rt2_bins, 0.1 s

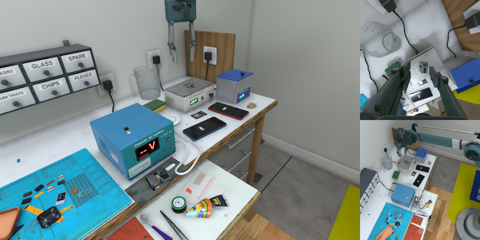R 694 -908 203, 0 0 -100, -97 -24 0, 60. Camera 664 -40 412, 6 -85 -52, -100 -3 -6

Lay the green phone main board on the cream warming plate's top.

1 128 128 128 128 128 128 162
